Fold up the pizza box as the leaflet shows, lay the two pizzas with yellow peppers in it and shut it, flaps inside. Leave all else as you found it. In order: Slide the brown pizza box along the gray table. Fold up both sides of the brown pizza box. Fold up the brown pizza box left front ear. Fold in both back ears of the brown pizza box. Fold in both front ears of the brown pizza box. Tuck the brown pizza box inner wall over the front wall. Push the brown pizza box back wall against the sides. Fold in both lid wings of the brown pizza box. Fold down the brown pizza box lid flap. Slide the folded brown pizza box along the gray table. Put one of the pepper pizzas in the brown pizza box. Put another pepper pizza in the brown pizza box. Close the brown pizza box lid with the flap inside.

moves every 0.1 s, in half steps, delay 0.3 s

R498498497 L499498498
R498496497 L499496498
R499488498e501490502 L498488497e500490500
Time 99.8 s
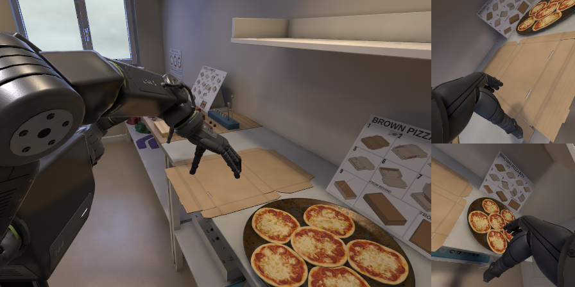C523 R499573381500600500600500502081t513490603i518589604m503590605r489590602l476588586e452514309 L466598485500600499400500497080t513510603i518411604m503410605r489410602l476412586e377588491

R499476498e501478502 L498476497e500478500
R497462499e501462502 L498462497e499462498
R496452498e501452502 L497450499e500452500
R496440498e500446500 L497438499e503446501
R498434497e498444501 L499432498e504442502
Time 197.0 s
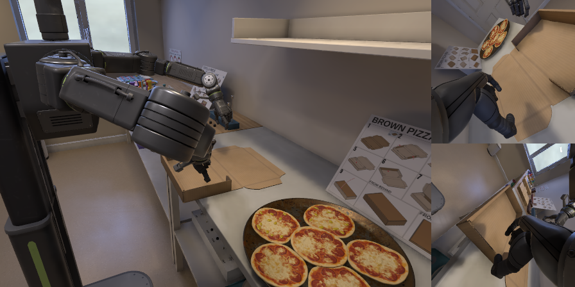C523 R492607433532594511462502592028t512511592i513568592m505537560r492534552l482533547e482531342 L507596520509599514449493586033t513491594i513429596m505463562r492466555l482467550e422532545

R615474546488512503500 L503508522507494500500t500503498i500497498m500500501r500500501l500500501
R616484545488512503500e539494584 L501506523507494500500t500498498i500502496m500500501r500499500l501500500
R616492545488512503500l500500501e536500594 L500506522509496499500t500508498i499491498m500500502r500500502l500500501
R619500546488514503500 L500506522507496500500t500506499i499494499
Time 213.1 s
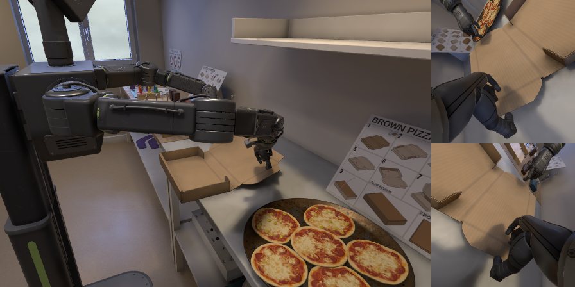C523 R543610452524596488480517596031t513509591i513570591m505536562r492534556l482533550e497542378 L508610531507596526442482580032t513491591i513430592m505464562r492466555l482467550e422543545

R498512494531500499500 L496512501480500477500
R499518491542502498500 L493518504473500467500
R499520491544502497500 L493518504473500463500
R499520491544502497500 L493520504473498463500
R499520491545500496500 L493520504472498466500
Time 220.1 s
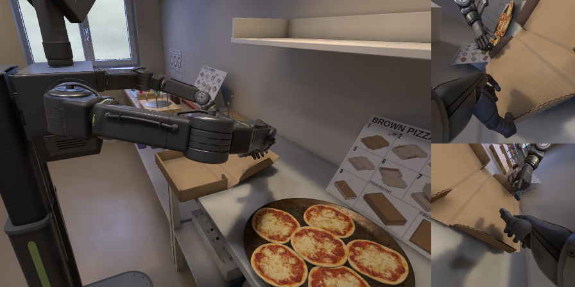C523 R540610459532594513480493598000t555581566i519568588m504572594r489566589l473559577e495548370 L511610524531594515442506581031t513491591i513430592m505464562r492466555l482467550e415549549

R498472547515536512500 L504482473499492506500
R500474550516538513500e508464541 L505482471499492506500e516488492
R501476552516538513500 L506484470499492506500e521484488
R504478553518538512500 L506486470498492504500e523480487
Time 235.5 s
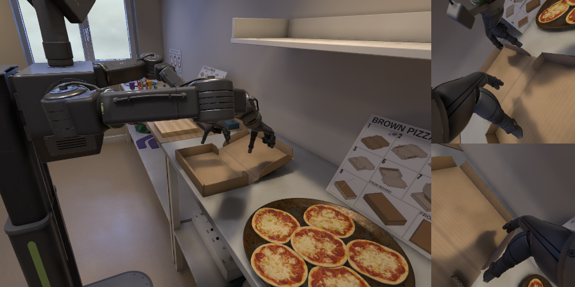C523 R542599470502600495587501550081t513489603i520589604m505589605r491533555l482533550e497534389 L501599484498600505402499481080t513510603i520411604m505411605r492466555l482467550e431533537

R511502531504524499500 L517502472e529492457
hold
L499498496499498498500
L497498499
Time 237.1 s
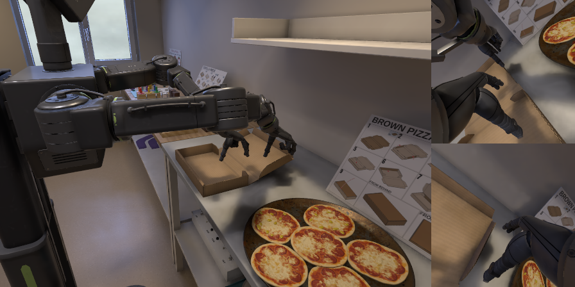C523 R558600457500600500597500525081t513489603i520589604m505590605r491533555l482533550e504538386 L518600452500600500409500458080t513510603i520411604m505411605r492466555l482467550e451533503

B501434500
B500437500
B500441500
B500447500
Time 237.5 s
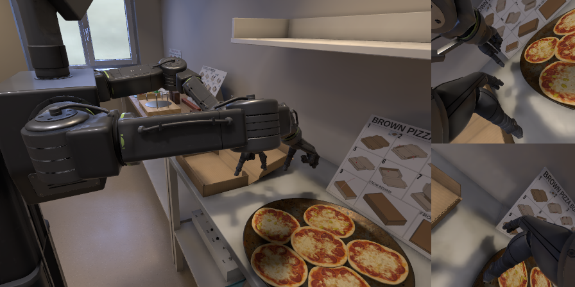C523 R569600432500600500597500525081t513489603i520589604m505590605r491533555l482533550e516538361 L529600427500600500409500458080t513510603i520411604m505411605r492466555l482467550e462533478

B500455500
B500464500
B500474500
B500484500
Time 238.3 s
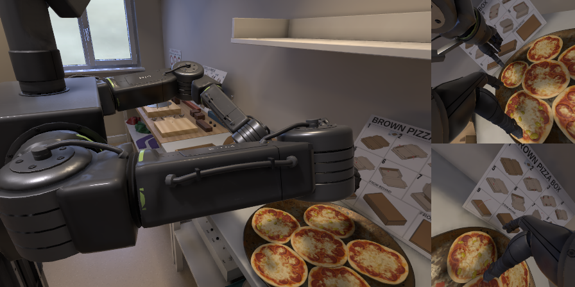C523 R583600401500600500597500525081t513489603i520589604m505590605r491533555l482533550e531538328 L544600396500600500409500458080t513510603i520411604m505411605r492466555l482467550e477533445

hold
R501542494 L501542497
R502584496 L501584502
R501620497 L502620503
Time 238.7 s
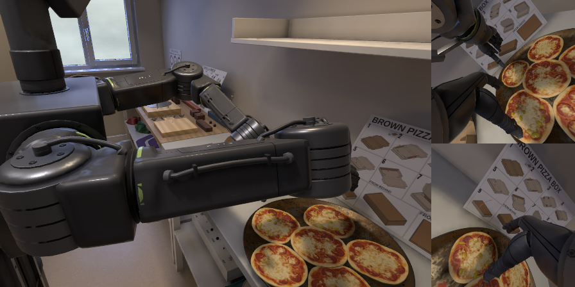C523 R583600402500600500597500525081t513489603i520589604m505590605r491533555l482533550e531538327 L543600397500600500409500458080t513510603i520411604m505411605r492466555l482467550e478533445

R500624500 L501624504e509572482
R499600498502500499500 L498600501
R498568497 L497568499
R496534498 L497534499
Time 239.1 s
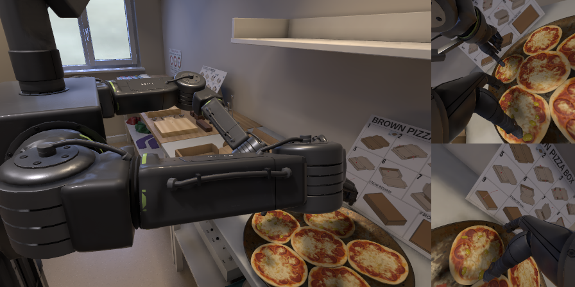C523 R584614402500600499597501525081t513489603i520589604m505590605r491533555l482533550e531545329 L544614397500600500409500458080t513510603i520411604m505411605r492466555l482467550e479540444

hold
hold
hold
R499504498t500503501i500497501m500496501 Lt500498501i500506502m500504501
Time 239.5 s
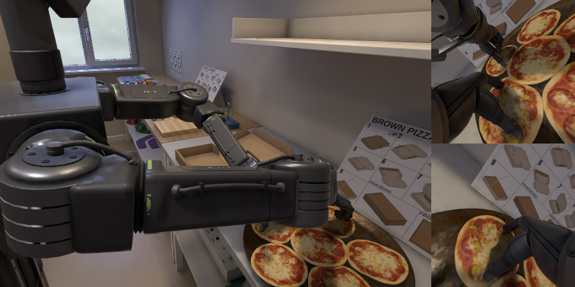C523 R584625402500600500597500525081t512489603i520589604m505590605r491533555l482533550e529554332 L544625397500600500409500458080t512511603i520410604m505410605r492466555l482467550e480548441

R499506498t500508501i500492501m500491500 L497506499t500492501i500511501m500510500
Rt500512501i500488501m500487500 Lt500488501i500514501m500513500
R497508499i500487500m500487500 L497508499t500487501i500512500m500513500
Rt501514501i500487501m500487501 Li500513500m500513501
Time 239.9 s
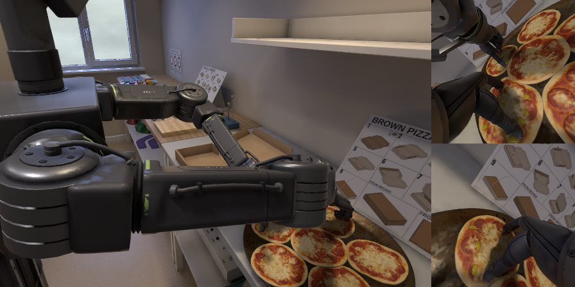C523 R584625402501600500597499525081t512489603i520589604m505589605r491533555l482533550e529554332 L544625397501600500409501458080t512511603i520412605m505410605r492466555l482467550e480548441

Rt501514501i500486501m500487501 Li500514501m500513501
R497510499t501514500i500486500m500487500 Lt501495501i500514501m500513501
Rt501506501m500488500 Lt501504499i500513500m500512500
Rt501500500i500489500m500488500 Lt501505500i500511500m500512500
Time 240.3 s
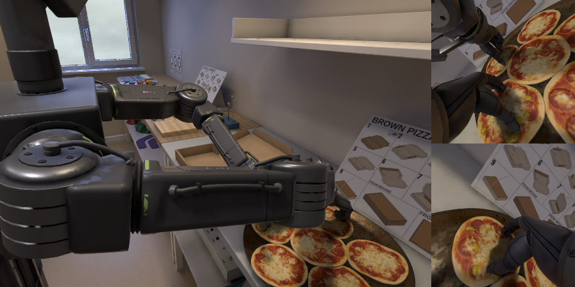C523 R584625402501600500597499525065t512499604i520577605m505577605r491533555l482533550e528554332 L544625397501600500409501458068t512504605i520424605m505423605r492466555l482467550e480549441

Ri500488500m500488500 Li500512500m500512500
R496508498i500488500m500497500 Li499513500m500512500
Ri499487500m500503500 Lt500498501i499513500m500512500
Rt501506501i499498500m500498500 Li499509499m500511500
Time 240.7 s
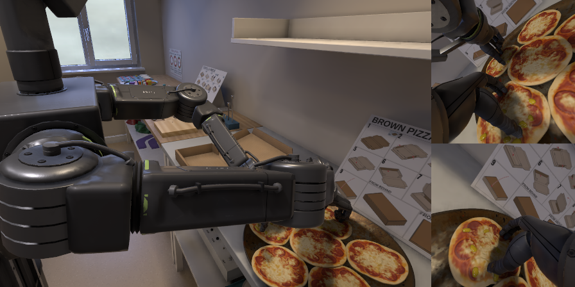C523 R584625402501600501597499525054t512499604i520566606m505566605r491533555l482533550e528554333 L544625397501600500409501458064t512512603i521436606m505435605r492466555l482467550e480549441

R496510498t501512501i499497499m500494499r500501499l500500499 Li500506499m500505500
Rt501519500i499494497m500490498r500500497l501500498 Li500504499m500501500
Rt501520500i499492498m500491498 Lt500490503i500506499m500502499l500500499
Rr500500498l501501498 Lt500484504i499508498m499505498r500500498l500500498
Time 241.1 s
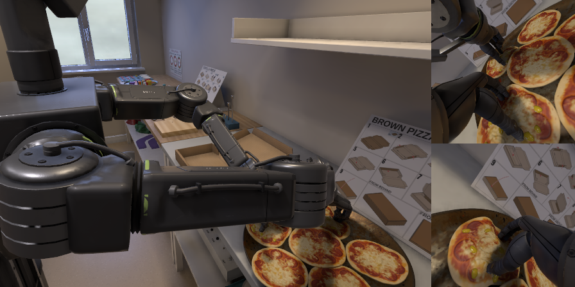C523 R584625402501600501597499525051t512500604i520561606m505565605r491533555l482533550e528554332 L544625397501600500409501458054t513513602i520446606m506446605r492466555l482467550e480549441

R499508498t501515498i499493499m500494499r500500498l501500498 L497508499t500481504i498509497m499506497l501500498
Rt501514498i499491499m500493500r500500498 Lt500481504i498509497m499507498r500500497l501500498
Rt501513498i500491499r500500498l500500498 L498508501l501500498
Rt502512498i500491499m500493499r500500498l500500498 Lr500500498
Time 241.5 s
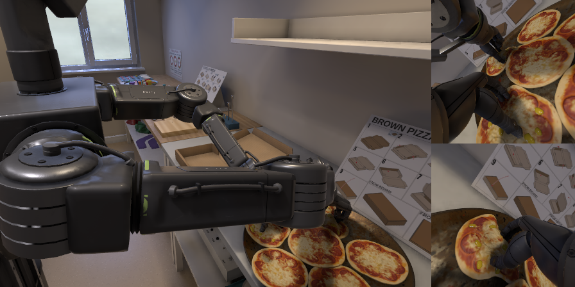C523 R584625402500600500597500525032t512512605i519557605m505556603r492534553l482533548e528554332 L544625397501600500409500458046t512508604i520451605m505448604r492466554l482467549e480549441

R497510499t502511498i500491499m500494499r500500498 Lt501487502r500500498l500500498
Rt502510498m499494499r500501498l500500498 Lr500500498l500500498
Rt501510498i499493498m499494499r500501498 Li500503499m500501500r500500498
Rt501510498i499494498m499495499l500501499 Lr500500498l500500498
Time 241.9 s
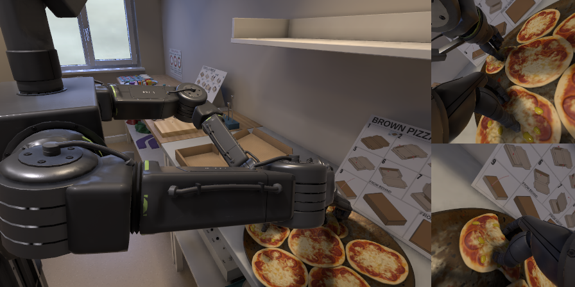C523 R584625401500600500597500525017t512521603i520550604m505550603r492534550l482533545e528554332 L544625397500600500409500458035t512503605i519456603m505453602r492467552l483467547e480549441

Ri499494499m500495499r500501499 Lr500499498
R499510498t502510498i499494499m500495499 Ll500499499
Ri499494499m500495499r500501499l500501499 Lt501488502l500499499
Rt502511498i499494499m500494499 Lr500499499
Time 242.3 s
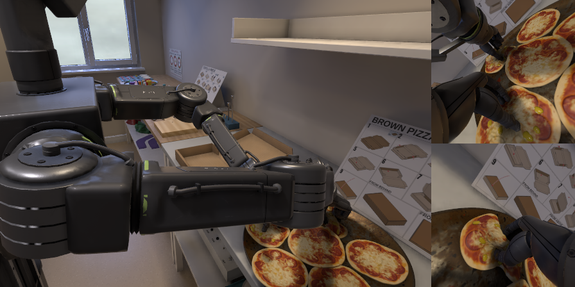C523 R584626402500600500597500525009t512524603i519545603m505545603r492534548l482533544e528554333 L544625397500600499409499458034t512502606i519457603m505454603r492467549l482467545e480549441

Rr500501499 Ll500499499
Rt501509498l500501500 Lm500501500
Rt501507499i499496499m500496500 Lr499499499
Rt501505499i500497499m500497500
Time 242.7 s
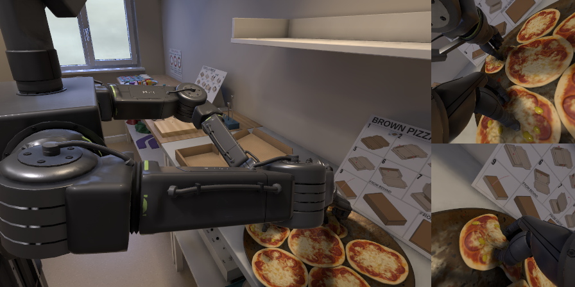C523 R584626402500600501597499525006t512524603i519543605m505543604r492535547l482535543e528554333 L544625397500600499409499458033t512501606i519457603m505454603r492465548l482466544e480549441

Rt501504500i500497500m500498500r500500501l501499501 Li500503500
Rt501503500i500498500r500499502l501499502 Lt501486501i499504499m500502499
Rm500499500r500499503l501499503 Lt501484502i499505499m500503499r500499500
Rm500498500r500499504l500499503 L500506500t501483501
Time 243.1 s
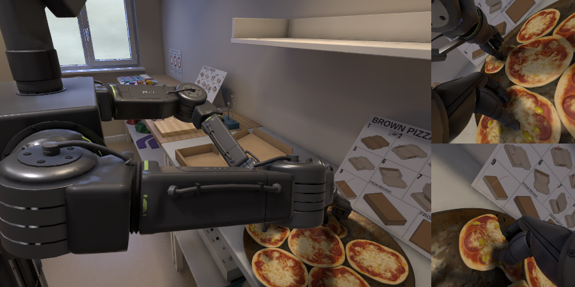C523 R584625402500600500597499525006t512523604i520542605m505542604r492536547l481535543e528554333 L544625397500600499409499458033t512501606i519457603m505454603r491465547l482465543e480549441

Rl500499503 L500504500i499504498
Rt501504500r500499503 Li499504498m500501500
Rl500500502 L501504502t501486500m500501500
L499502503
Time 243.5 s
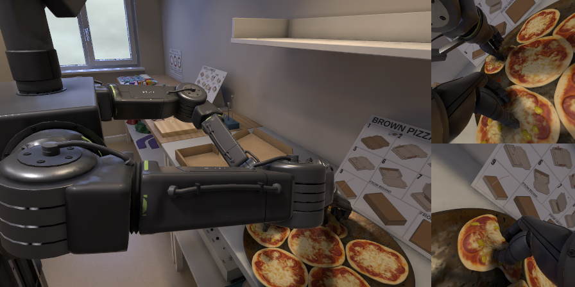C523 R584625402500600500597499525007t512522604i520541605m506542605r492535551l482534546e528554333 L544625397500600499409499458027t512498606i519459604m505457602r491464547l482465543e480549441

Rr500500501 Li500501500m500501500
Ri500499499 Li500501500
L501504502t501491499i503490504m501491504r500502508l501502507
R500500500r500500501 L500500500500500500500t501481497i502486504
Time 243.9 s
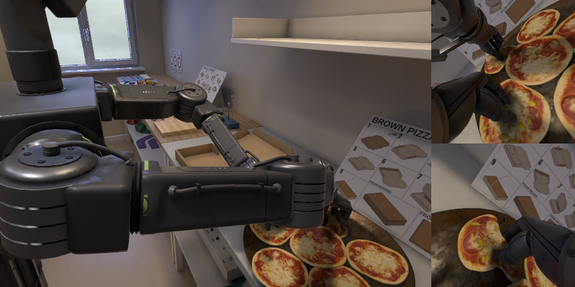C523 R584625402500600500597500525007t512522605i519541605m506542605r492534553l482534548e528554333 L544625397500600500409499458014t512488607i518463602m505458602r491464547l482465543e480548441

Lt501479496i502489503r500502507
Rl501499501 Lt501481495i501490501m500496501l500500502
Lt501488496i501492501
hold
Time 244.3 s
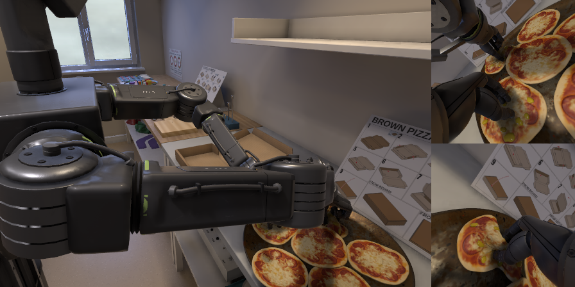C523 R584625402500600500597500525007t512521605i519540605m506542605r492534554l482534548e528554333 L544625397499600499409499458012t512478606i519455605m505451605r491466554l482467549e480548441

L498498501t500506501i500490501m500495500
L498486501t500517503i500484500m500488500
L498476501t499523503i499477499m500481500
L500476500t500523502i499477499m500481500
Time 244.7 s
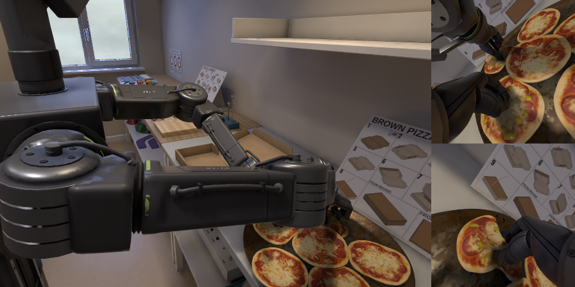C523 R584625402500600500597500525007t512521605i519539605m506542605r492534554l483533549e528554333 L544625397500600499409499458001t513463601i520450605m505449605r491466555l482467550e480548441

Lt500521501i500485500m500484500
Rm500498500 Lt500520500i501489501m500485500
Lt500519499i501491501m500485500
hold
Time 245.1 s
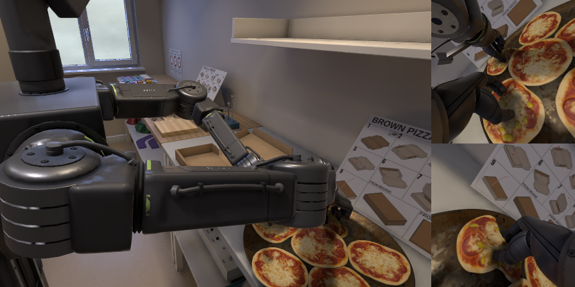C523 R584625402500600500597500525007t512521605i519539605m506542605r492534554l483533549e528554332 L544622397500600500409499458046t513487605i519425604m505430605r491466555l482467550e479547442

Ri500499500 Li500496500
Rt501506499
L498502501
L503512508
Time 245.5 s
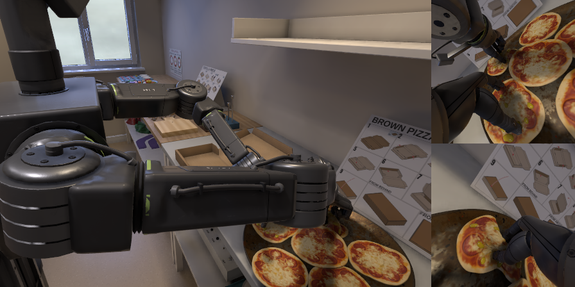C523 R584625402500600500597500525007t512521605i519539605m506541605r492534554l483533549e528554332 L544621397500600500409499458080t513507604i520414605m505414605r491466555l482467550e479546442

L507524514502500499500
L508528512
L504524507
L501514502
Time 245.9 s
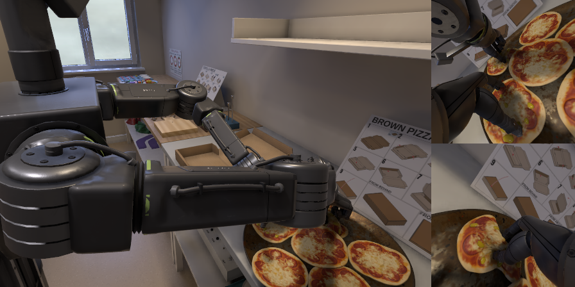C523 R584625402500600500597500525007t512521605i520540605m506541605r492534554l483533549e528554332 L544622397500600500409499458080t513509604i520414605m505413605r491466555l482467550e479547442

hold
L498510501t500498501
Lm500501501
Lt500497501i500498499
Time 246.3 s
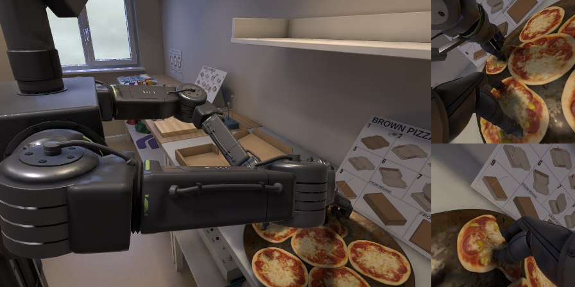C523 R584625402500600500597500525007t512521605i520541605m506542606r492534554l483533549e528554333 L545625399501600500409501458080t512510603i520414605m505413605r491466555l482467550e479549442

Li500501500m500504501
Lt500492501i500507500m500510500
L498508501t500488501i500510500m500512500
Lm500512500
Lt500486501i500511500m500512501
Lt501486500i500512500m500512500
Lt501499500i500512500m500512500
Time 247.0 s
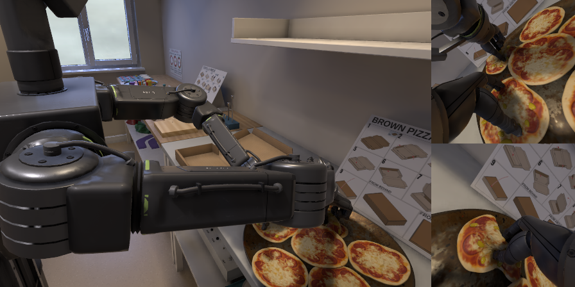C523 R584625402500600500597500525007t512521605i520541605m506541606r492534554l483533549e528554333 L545625399501600500409501458076t512507604i520418606m505418605r491466555l482467550e479549442

Li500512500m500512500
Li500512500m500512500
Li500512500m500512500
Li500512500m500512500
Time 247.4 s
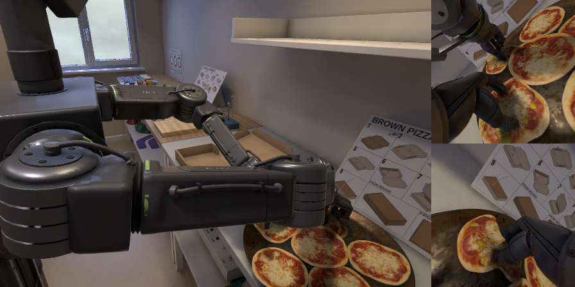C523 R584625402500600500597500525007t512521605i520541605m506541606r492534554l483533549e528554333 L545625399501600500409501458058t512499604i520427605m505430605r491466555l482467550e479549442

Li500513500m500511500
Li500509500m500505500
Li500508500m500505500
Lt500491501i499505499m500503499
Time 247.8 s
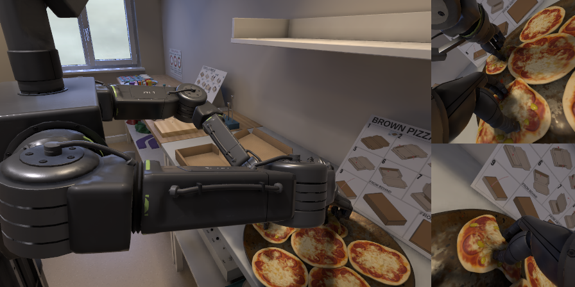C523 R584625402500600500597500525007t512521605i520541605m506541606r492534554l483533549e528554333 L545625399500600500409501458049t512503604i520439606m505443606r491466555l482467550e479549442

Lt501480501i498509497m499507497r500500498l500499498
Lt501470498i498513495m499511495l501500498
Lt502469497i498513495m499511495r500500497
Lt502473495i499512496m500510496l501500498
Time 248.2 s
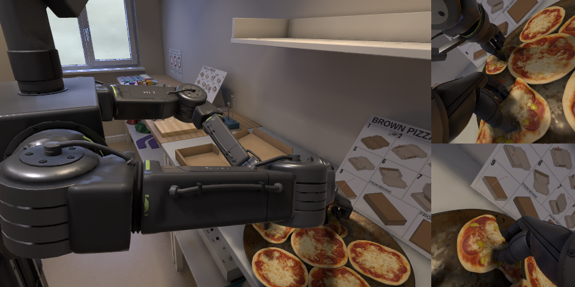C523 R584625402500600500597500525007t512521605i520541605m506541606r492534554l483533549e528554333 L545625399500600500409500458043t512502604i520445606m506448605r491466555l482467550e479549442

Lt503479494i498512497m499511497r500500498
Lt503483495i498511498m499511498r500500498l500500498
Lt503483495i498511498m498511498r500500498l500500498
L497508499t502481494i498512497m498511497r500500498
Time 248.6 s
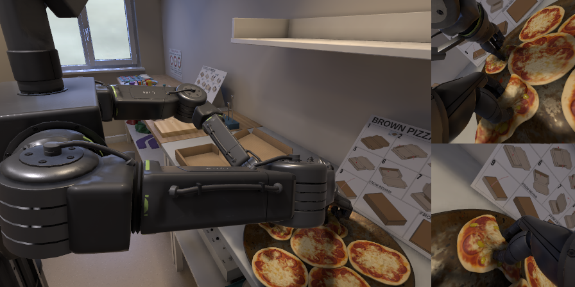C523 R584625402500600500597500525007t512521605i520541605m506541606r492534554l483533549e528554333 L545625399500600500409500458008t512478603i519457602m505458601r492466553l483467548e479549442

Lt502484495i498510496m498509497r500500498l500500498
Lt501488497i498507497m499506498r500499498l500499498
L497508499t501491498i499504498m500503499r500499498
Lt501493499i499502499m500502500
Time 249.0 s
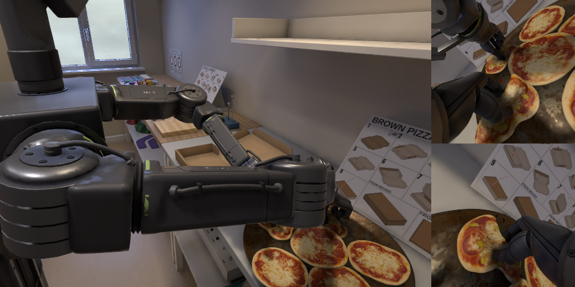C523 R584625402500600500597500525007t512521605i520541605m506541606r492534554l483533549e528554333 L545625399500600500409500458002t512477603i519462604m505463603r492466550l482467545e479549442

Lt501495499m500501500r500499499l500499500
Lt501496500i500502500r500499500
Lt501497500i500501500m500500501r500499502l500500502
Lt501497500r500500503
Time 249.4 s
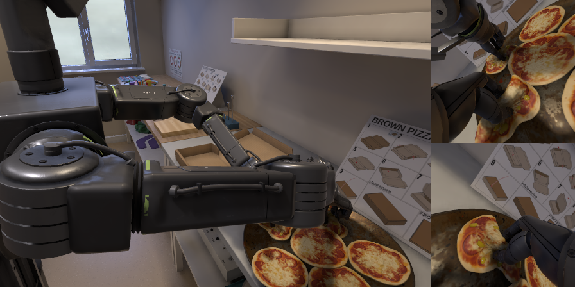C523 R584625402500600500597500525007t512521605i520541605m506541606r492534554l483533549e528554333 L545625399500600500409500458003t512479604i519463604m505464604r492466548l482466543e479549442

Lr500501503l501501503
Lt501497500r500501503
Lm500499501l500501502
Lr500500502
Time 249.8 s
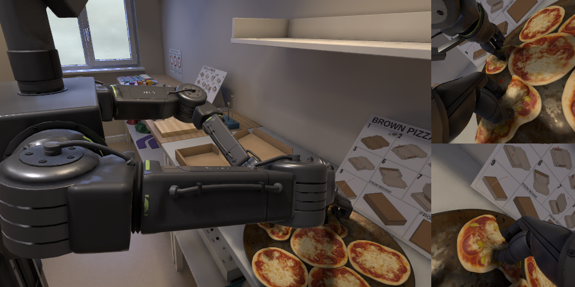C523 R584625402500600500597500525007t512521605i520541605m506541606r492534554l483533549e528554333 L545625399500600500409500458006t512482604i520462604m505464604r492465550l482466545e479549442

Ll500500502
R502498506 L497502502t501497500
R506488516 L495490503r500500501
R508474523 L489474509
R508460526 L483460514
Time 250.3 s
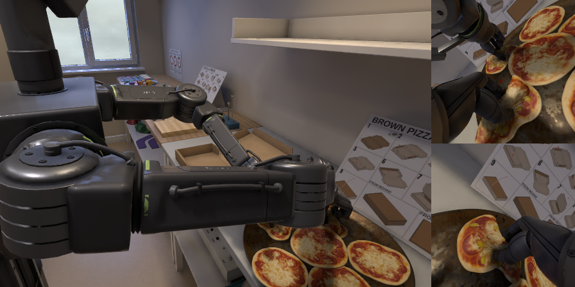C523 R584625402500600500597500525007t512521605i520541605m506541606r492534554l483533549e528554333 L545625399500600500409500458006t512482605i520462604m505464604r492466553l482467548e479549442

R502442511502490499500 L479450516500508500500
R497424488502474499500 L479448519500520500500
R485416467502462499500 L483448518500532500500e473458542
R469416456500454500500e530442404 L483450518500536500500i500501500e469458544
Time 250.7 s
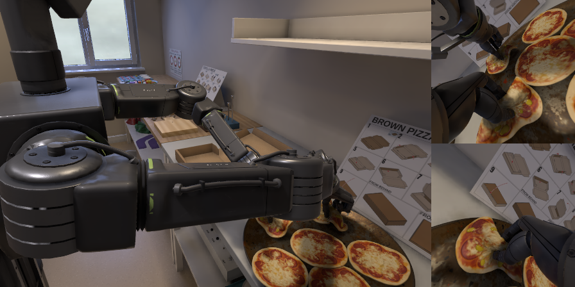C523 R586621406500600500597500526007t512521605i520541605m506542606r492534554l483533549e527553336 L544621400500600500409500458008t512483605i520462604m505462606r492466554l482467549e478547444

R446428454500454500500e524448405 L484450520500538500500e464456543
R428440457498452501500e516454405 L481452522500536500500
R416454460498454501500e508466411 L478454524500538500500e477474523
R409464464498452501500e502474420 L472456523500538500500e457468540
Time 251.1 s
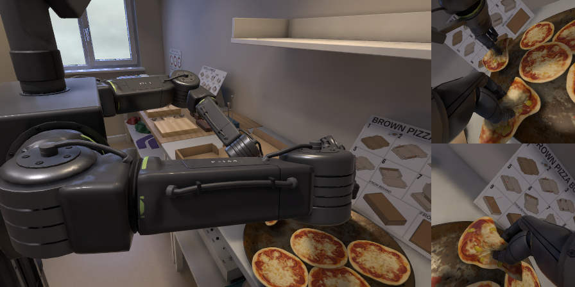C523 R583607401501600501589499546008t512521605i520541605m506542606r492534554l483533549e532545325 L541612404500600500403500475008t512483605i520462604m505462606r492466554l482467549e474540451

R403476466499454503500e499482429 L469462525500538500500e454470540
R402482469499452503500e497488437 L464464526497538499500
R399490471499454503500e495490441 L462470525498536501500
R400492473498452501500e494492451 L456476524498536501500
